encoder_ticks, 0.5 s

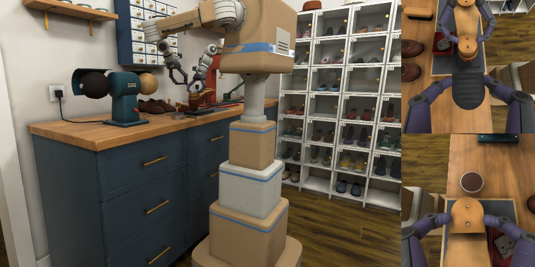R joints 80 29 -90 85 -56 10 149, 433 -81 1043, 1 55 -83, 100 -3 -1, 46, tips 0 -33 131, 0 30 131. L joints 79 21 -73 83 -72 5 149, 433 35 1108, 0 -57 -82, -100 0 0, 47, tips 0 32 145, 0 -31 146. Torso joints 662. Base. Camera -494 1155 1135, 56 -80 -22, -82 -58 0
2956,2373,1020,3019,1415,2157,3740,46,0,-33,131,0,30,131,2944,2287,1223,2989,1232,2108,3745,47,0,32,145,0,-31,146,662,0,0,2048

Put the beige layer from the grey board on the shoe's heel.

2957,2372,1021,3019,1412,2159,3742,56,0,-38,138,0,35,134,2944,2287,1223,2989,1232,2109,3746,32,0,2,135,0,12,125,662,0,0,2048
